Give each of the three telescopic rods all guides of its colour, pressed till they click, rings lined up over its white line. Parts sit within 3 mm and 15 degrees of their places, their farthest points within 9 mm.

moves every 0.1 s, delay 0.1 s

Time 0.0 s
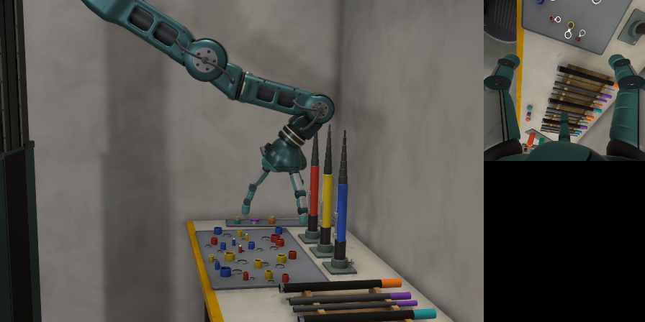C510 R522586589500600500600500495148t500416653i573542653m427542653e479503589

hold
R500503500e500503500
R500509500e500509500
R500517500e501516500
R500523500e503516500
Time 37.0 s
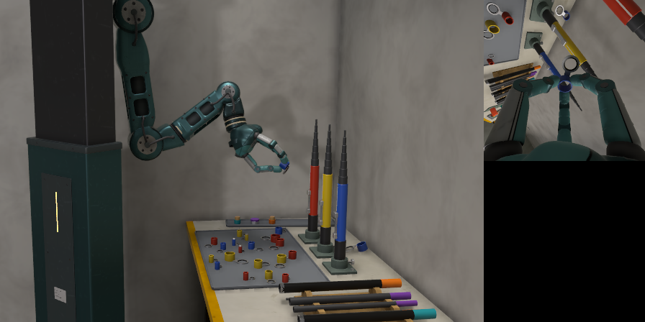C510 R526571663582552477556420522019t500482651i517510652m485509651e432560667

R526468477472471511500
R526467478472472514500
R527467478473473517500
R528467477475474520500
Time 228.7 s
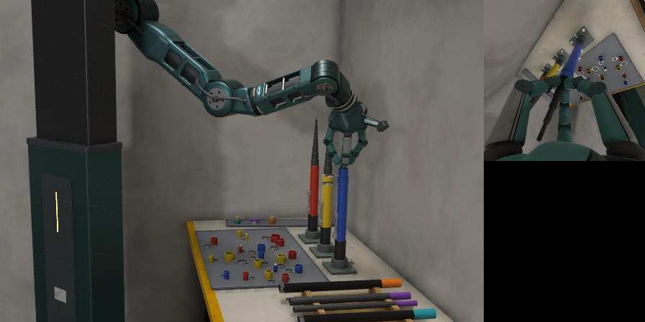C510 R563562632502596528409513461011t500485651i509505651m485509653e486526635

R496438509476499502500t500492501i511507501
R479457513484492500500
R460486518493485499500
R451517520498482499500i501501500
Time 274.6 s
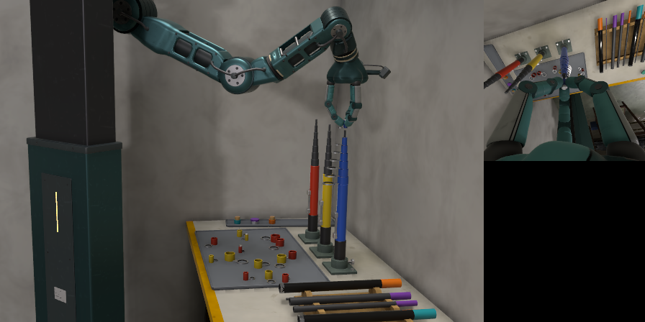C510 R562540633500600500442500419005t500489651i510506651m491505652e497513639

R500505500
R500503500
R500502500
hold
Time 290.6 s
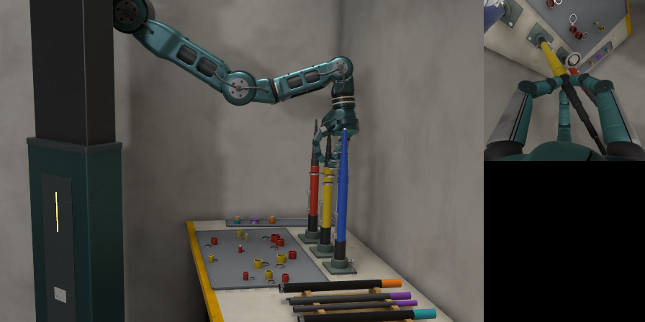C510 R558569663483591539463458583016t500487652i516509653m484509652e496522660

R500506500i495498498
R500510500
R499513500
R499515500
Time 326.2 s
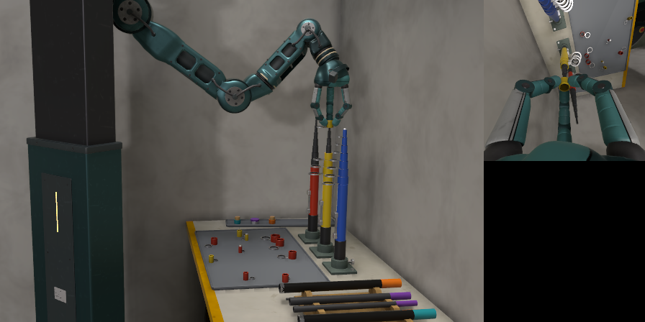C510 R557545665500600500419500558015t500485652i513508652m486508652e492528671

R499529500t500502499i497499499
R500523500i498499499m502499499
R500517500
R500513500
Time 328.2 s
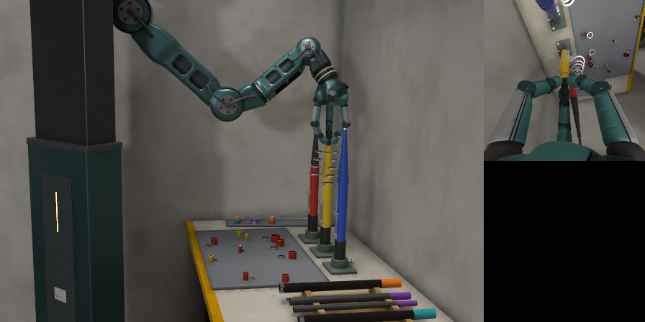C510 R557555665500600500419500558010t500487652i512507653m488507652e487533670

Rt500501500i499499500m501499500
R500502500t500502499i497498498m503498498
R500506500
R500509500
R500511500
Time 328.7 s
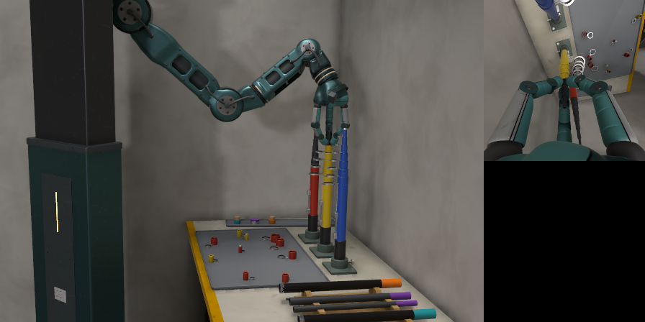C510 R557556665500600500419500558008t500488653i511506653m489506652e487533670

R500514500
R500519500
R500521500
R501523500
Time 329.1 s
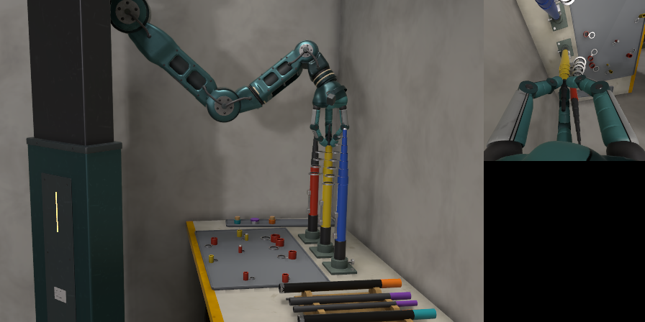C510 R557557665502600500419502558008t500488653i510506651m489506651e486534670

hold
hold
R501504500t500503498i496498499m504498499
R501485500i495497499m505497499
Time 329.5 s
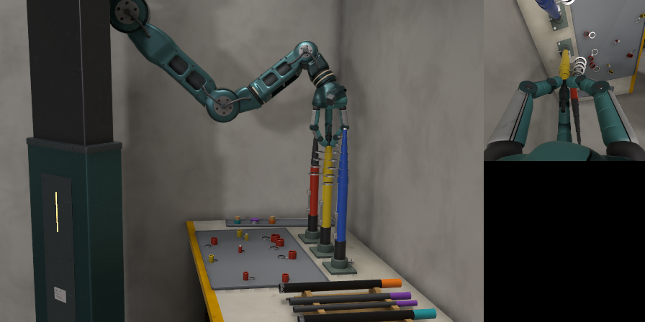C510 R557557665502600500419501558008t500488653i510506651m489506651e486534670

R501464500t500502499i499499499m502499499
R496451499501503498500t500499500i500500499m500500499
R482463496508516492500t500497501i501500498m498501499
R471485494515529487500t500496501i503501500m496502500
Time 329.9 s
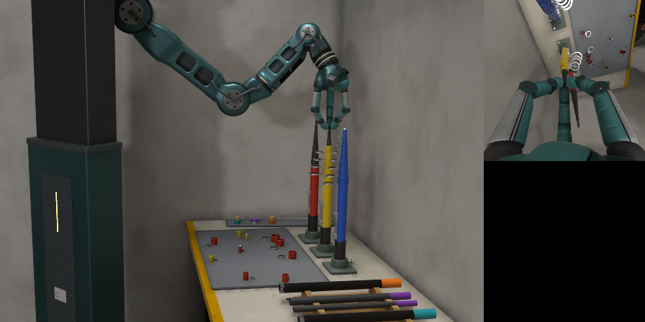C510 R556543665503600502422501562006t500488652i510506651m490506651e491529670

R468509498520535486500t500492501i507504501m493504501
R470524504523537486500
R471534510524537487500
R471537513524535489500
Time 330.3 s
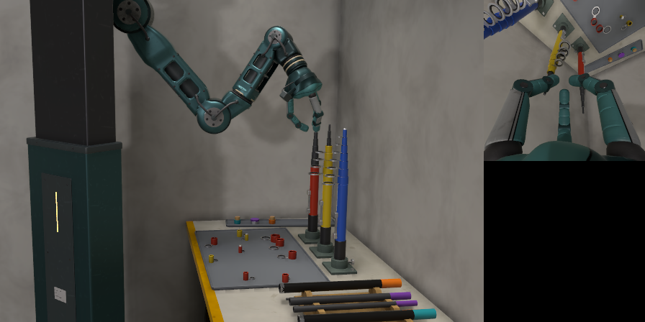C510 R544548665531592524463489592021t500481653i516509652m484509652e479541667

R472538515524534492500i501501501m499501501
R474539517524535494500
R476539518523535497500
R476539518523534499500
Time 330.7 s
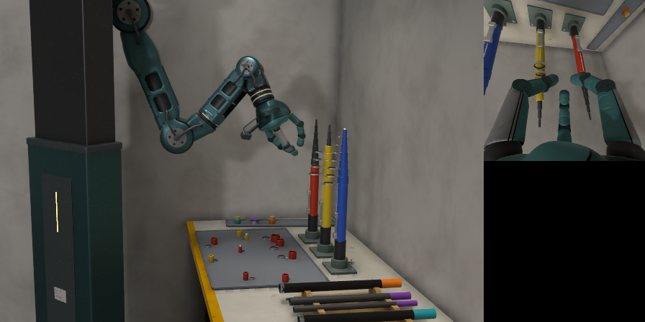C510 R532564672557576531509457590024t500480653i518510653m482510653e454555667

R476538519523534502500
R476538519523535504500
R477537519522535506500
R478537519521535509500
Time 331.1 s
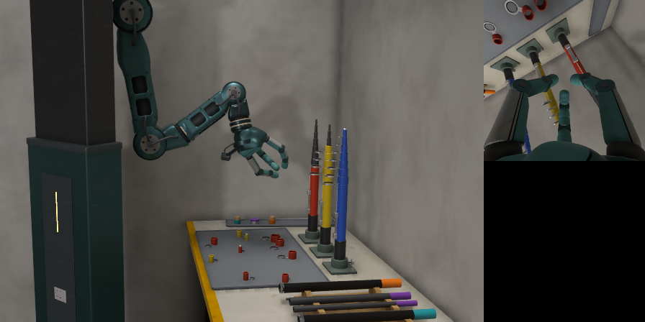C510 R522581681569569523550433555024t500480653i518510653m482510653e435560667

R478536519520536512500
R478535519518536515500
R479534520517536518500
R479533519515535521500
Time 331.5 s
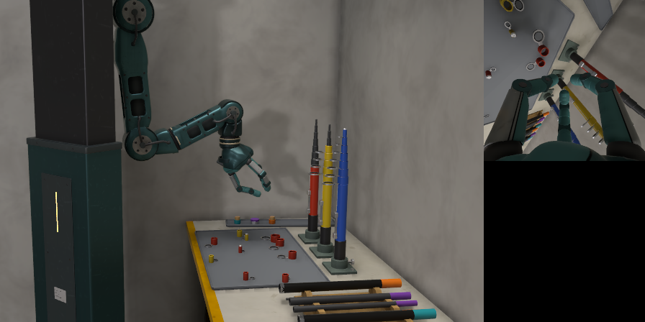C510 R512597689563578507578437501024t500480653i518510653m482510653e429560666

R480532518513534525500
R481532518511532529500
R483530515508528531500
R486528512506522531500
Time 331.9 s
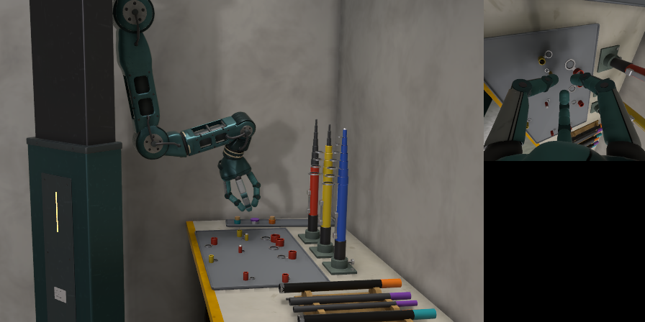C510 R502612697529596498583474451024t500480653i518510653m482510653e436559669

R490523507504514523500
R494517503502506513500
R497511500501502505500
R499506500
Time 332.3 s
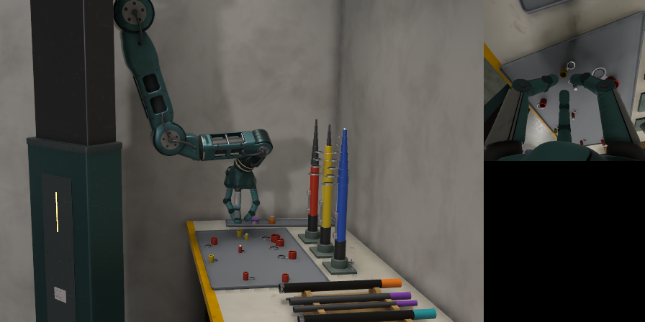C510 R497621699500600500577500436024t500480653i518510653m482510653e447557671

hold
hold
R501500500
hold
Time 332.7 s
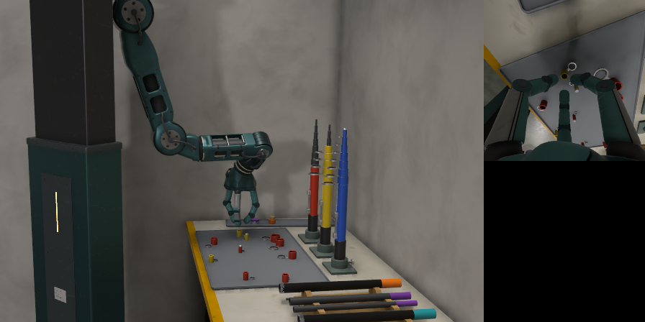C510 R497622700500600500576500435024t500480653i518510653m482510653e447557671

hold
R500503500500501500500
R500508500500503500500
R500514500500503500500
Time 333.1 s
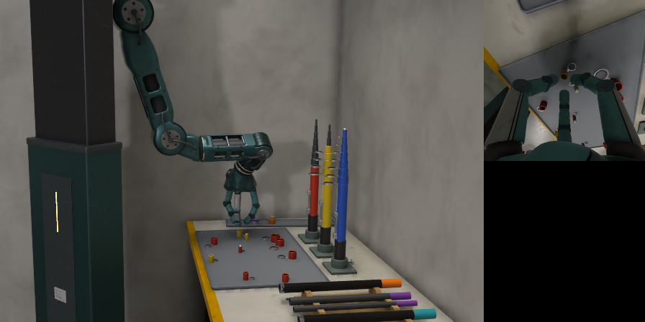C510 R497623699500600500576500435024t500480653i518510653m482510653e447557671

R500518500t500504500i497498500m503498500
R500516500t500506500i495497500m505497500
R500511500t500503500i497498500m503498500
Rt500505498i494497498m506497498
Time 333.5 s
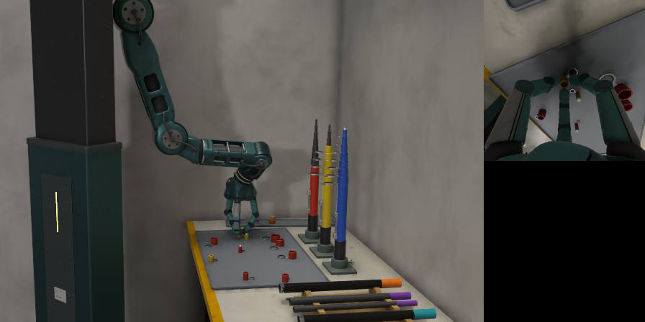C510 R497630699500600500574500433017t500484653i515509653m485509653e448557671

Rt500501500i498499500m502499500
Rt500501500
hold
hold
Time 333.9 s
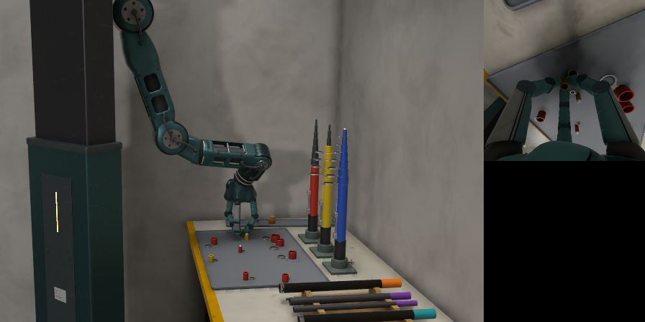C510 R497630699500600500574500433014t500485653i513508653m487508653e449557671

R500493500t500502499i497498498m503498498
R501485500500500499500t500506497i493496496m507496496
R504474498498494492500t500509496i489494494m511494494
R508466496496487485500t500510496i488493494m512493494
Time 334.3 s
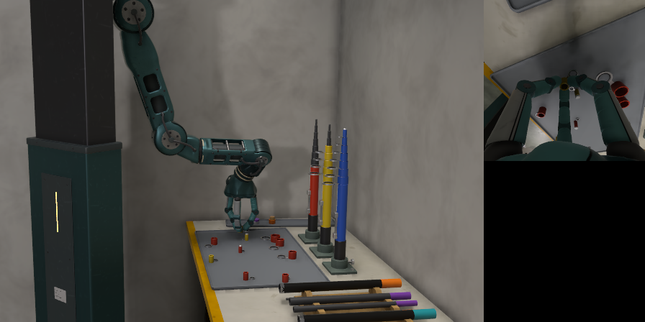C510 R498626699502600500575498434012t500486652i512507652m488507652e448557671

R514464492493479477500t500509496
R519465489490472470500
R521466487487467470500
R522465485485465473500
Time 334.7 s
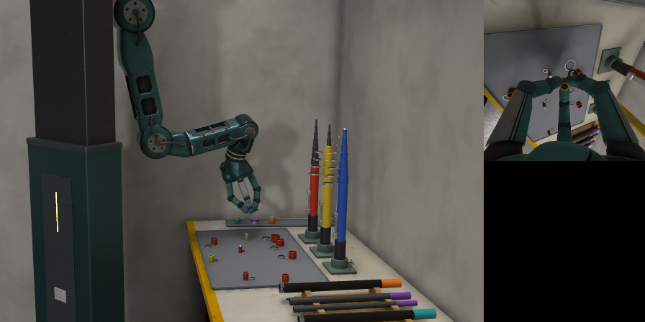C510 R505610695540592496586462465010t500487652i512507652m488507652e438559669

R524464485483463477500
R524463484481463480500
R524461484479463484500
R524460484477463488500
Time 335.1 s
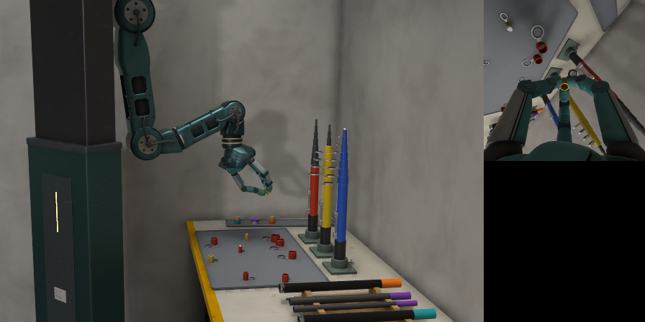C510 R516594689568573506570433525010t500487652i512507652m488507652e431560668

R525458485474464492500
R525457485473466496500
R525456485473468499500
R525455485472469502500
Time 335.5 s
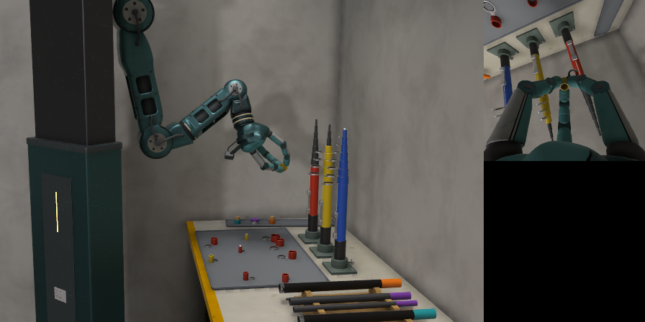C510 R527575682569571516536448577010t500487652i512507652m488507652e438559669

R525454486471470506500
R525452486472471510500
R527452485473472514500
R529453485474474517500
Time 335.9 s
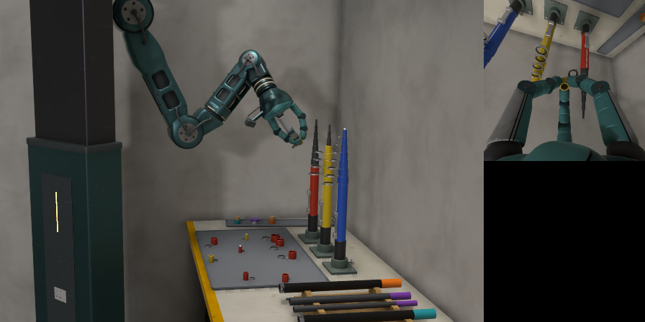C510 R538554675554583512498487599010t500487652i512507652m488507652e459553674

R531457485478476521500
R532463484483479525500
R531475484491484525500
R528489486498490523500
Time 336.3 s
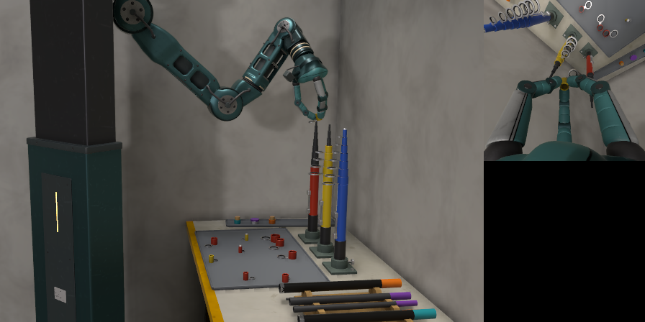C510 R551537668521598498465509593010t500487652i512507652m488507652e486534677

R517501490501495516500
R507508495502499508500
R501508500
R500505501500500500500
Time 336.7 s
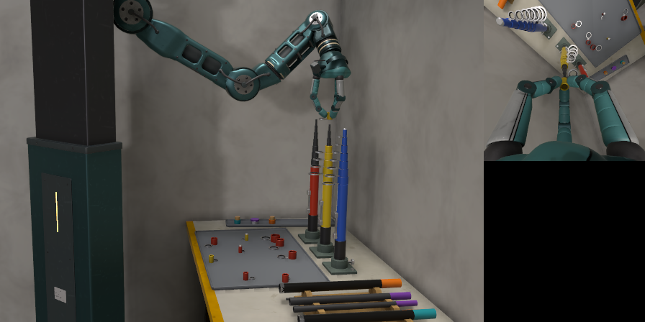C510 R557538664499600500458500591010t500487652i512507652m488507652e497520674

hold
hold
hold
R500505500t500507497i490494495m510494495
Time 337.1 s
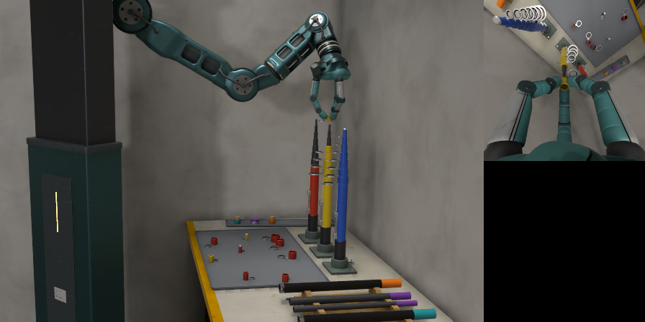C510 R557539665500600500458500591010t500487652i512507652m488507652e497520674

R499511501t500506497i492495496m508495496
R499519501t500505498i494496497m506496497
R499524500t500504498i495497497m505497497
R500524500
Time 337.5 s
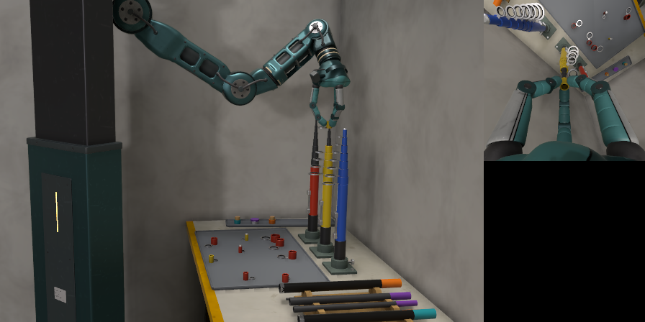C510 R557545665500600500458500591011t500486652i512507653m488507653e495523674

R500519500t500503498i496497498m504497498
R500515500m504498498
R500512500t500502499i497498499m503498499
R499509500t500501500i499499500m501499500
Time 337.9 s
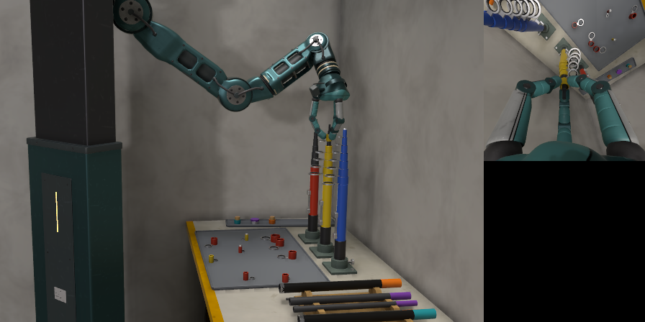C510 R557553665500600500458500591012t500486652i512507653m488507653e492527674

R499505500t500499500i500500499m499500500
R500501500t500499500i501501500
R500498500t500498500i502501500m498501500
R500493500t500498500i503501500m498501500
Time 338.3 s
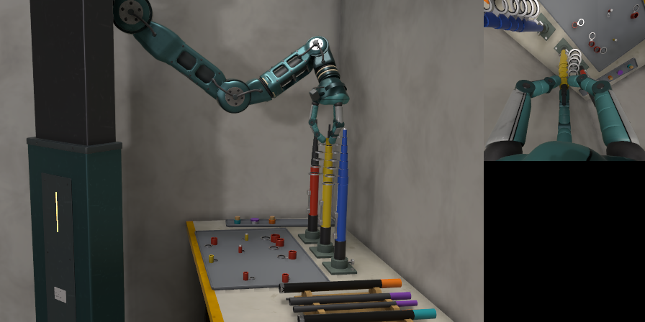C510 R557555665500600500458500591014t500484653i513508653m486508653e491528674

R501489500t500495500i504503500m496503500
R501491500
R500495500t500504500i497498500m504498500
R500497500t500505500
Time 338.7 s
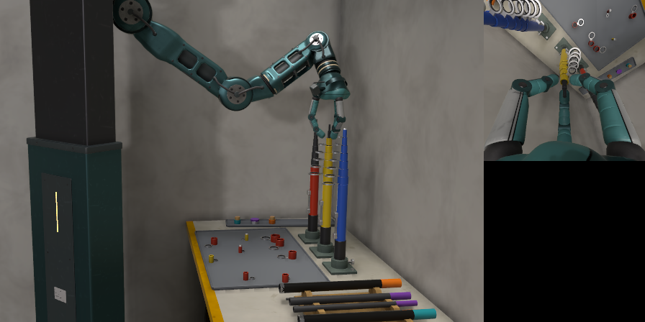C510 R557551665500600500458500591023t500480653i517510653m483510653e493526674

R500497500t500506500
Rt500506500i495497500m506497500
Rt500505500i495497500m506497500
Rt500505500i495497500m506497500
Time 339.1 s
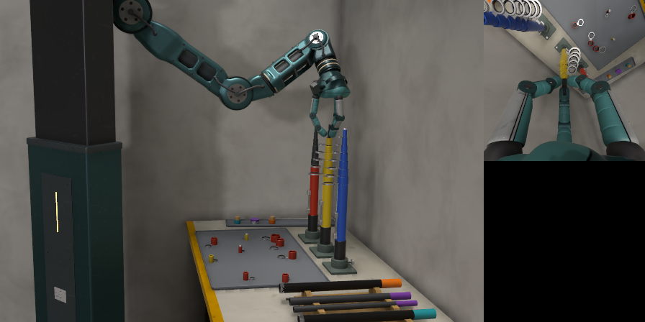C510 R557550665500600500458500591008t500488653i511507653m489506653e493526674

Ri495497500m502499499
Rt500503499i496498498m505497497
R500502500t500503498
R500505500i497498497
R500508500
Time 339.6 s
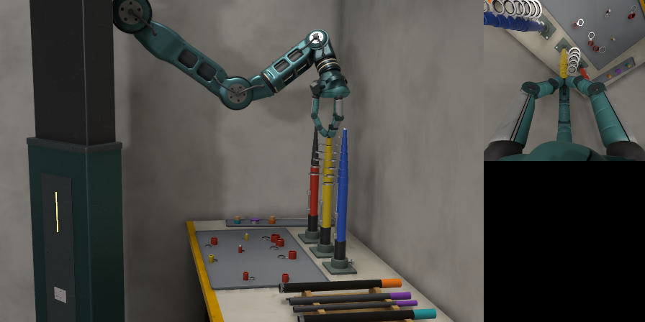C510 R557550665500600500458500591004t500490653i509505653m491505654e493526674

R499512500
R499515500
R499519500
R499522500
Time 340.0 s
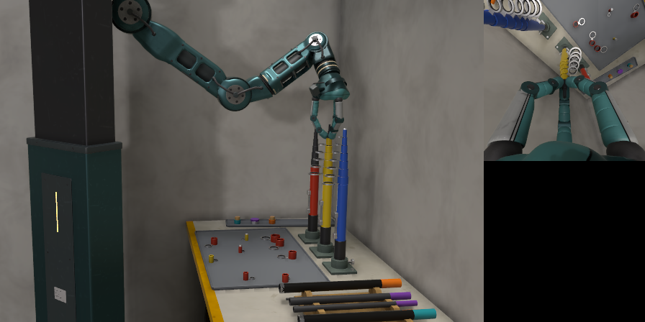C510 R557552665502600500458501591004t500490653i510506652m492505652e492527674

R500524500
R500524500
hold
hold
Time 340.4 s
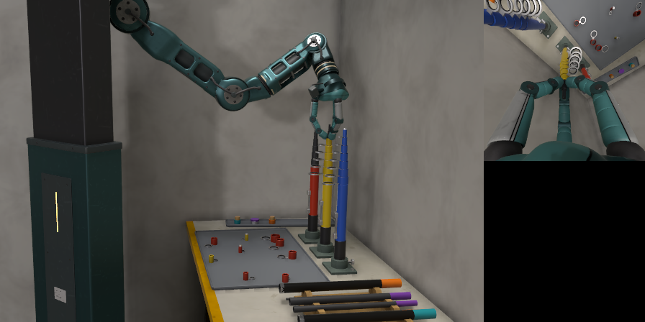C510 R557552665503600500458501591004t500489653i510506651m492505652e492527674

R500504499t500506497i493496497m507496497
R499486499500500503500
R497473500500499498500t500502499i498499499m503498498
R491465500500499492500t500499500i501500499m500500499
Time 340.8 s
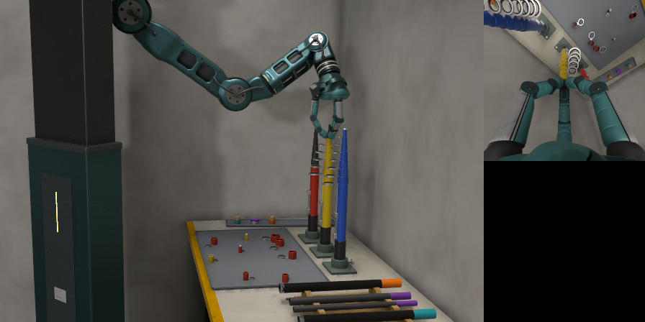C510 R557551665500600500458500591004t500490652i509505652m491505653e493526674

R478475499501499487500t500497501i501501499m498501500
R467491498503499484500t500496500i503502500m498501499
R460507495504500483500t500491500i508505501m493504500
R454517492505502485500i506504501m493504501
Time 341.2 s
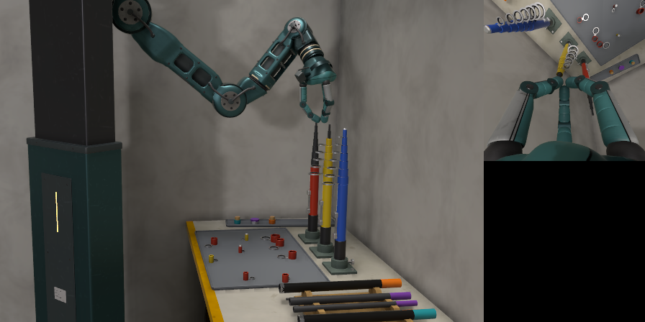C510 R549541664518598502457506590006t500488653i510506651m491505652e487533673

R448526490505504490500t500495500
R444532488505505495500m497502501
R443537487505507499500
R445541486504508503500
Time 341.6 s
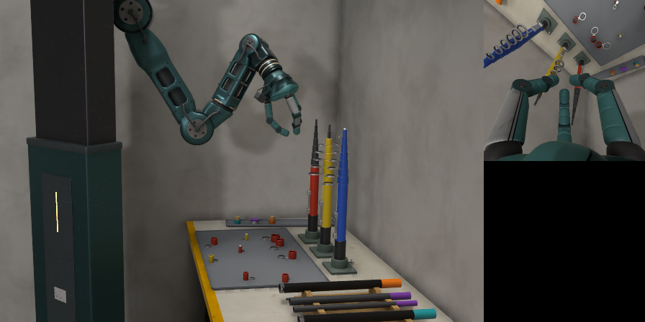C510 R528551660535594508463506593020t500481652i516509652m485509652e463551669

R450544486502508505500
R454546485501507507500
R456548484500506508500
R458551483498505508500
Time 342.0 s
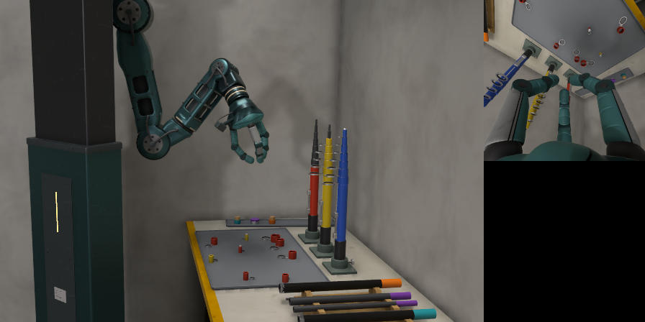C510 R506569654530595508473500596021t500481652i516509652m484509653e436560665

R462553483497504508500
R465555483497503509500
R470557484497503510500
R475558485497503511500
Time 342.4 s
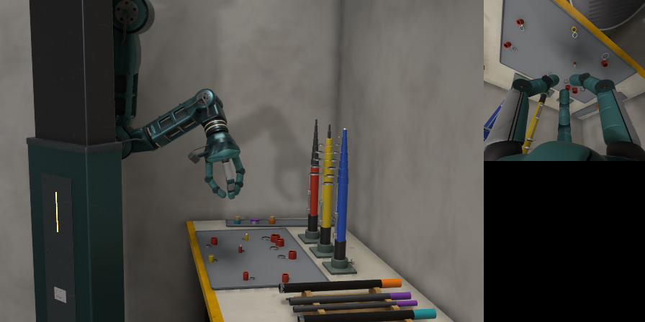C510 R488592646518598504480500598021t500481652i516509652m484509653e413559666

R482553487498502511500
R488545490499502510500
R495532494499502506500
R498521498
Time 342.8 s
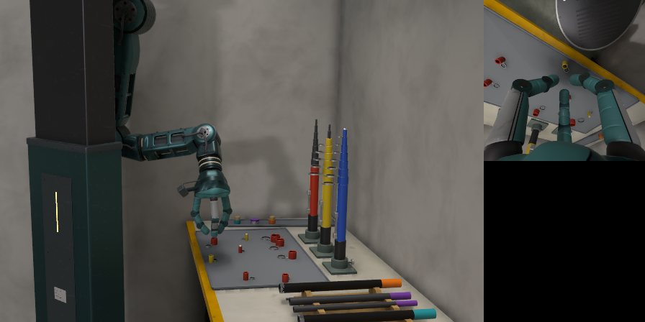C510 R479616641502600501483499599021t500481652i516509652m484509653e410559667

R500512500499500501500
R500506500
R500502500
hold
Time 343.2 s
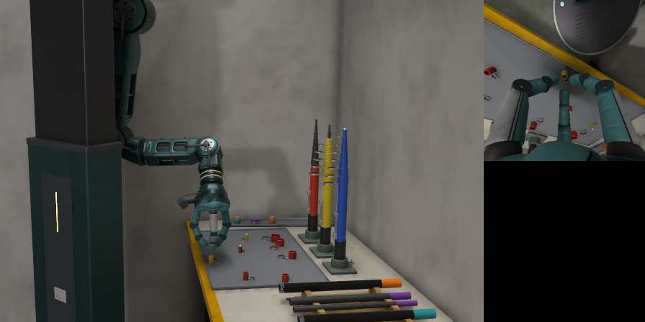C510 R479622640500600500484500599021t500481652i516509652m484509653e411559667

hold
R500503500
R500508500500501500500
R500514500
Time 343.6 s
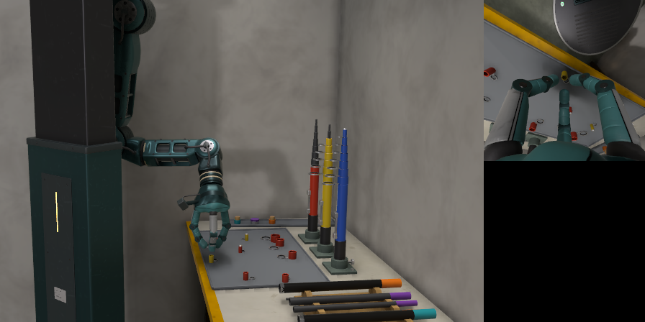C510 R479623640500600500484500599021t500481652i516509652m484509653e411559667

R500518500t500503500i498499500m503499500
R500516500t500505500i496498500m504497500
R500510500
R500505500t500504500i496498500m503498500
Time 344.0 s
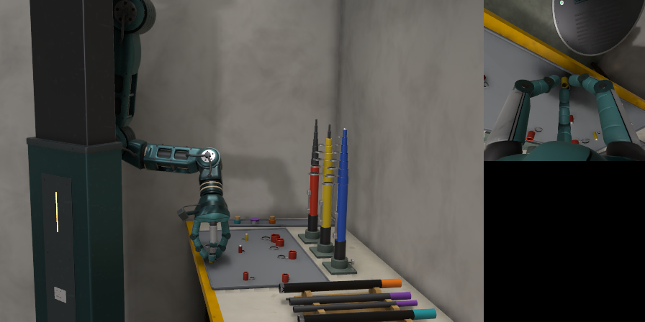C510 R479630640500600500485500599015t500484652i514508652m486508653e412559667

Rt500503499i496498498m505497498
Rt500501500i499499500m501499500
Rt500502499i497498499m503498498
R500499500t500505497i494496497m507496496
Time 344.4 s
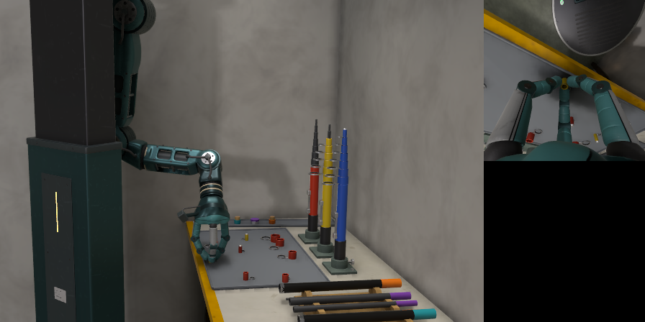C510 R479631640500600500485500599011t500486652i512507652m488507653e412559667

R500493500t500509496i489494494m511494494
R501485501501501499500t500508496
R505474502504508496500
R509466503508517492500
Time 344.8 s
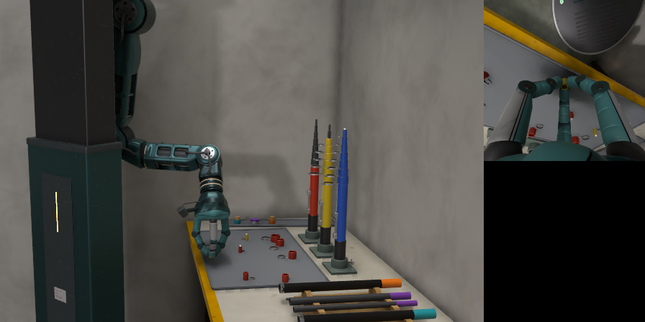C510 R479626640501600501487499599008t500488652i511506652m490506652e412559667

R516464506512528488500
R521466508516535485500
R523469509518538484500
R524471510519538484500
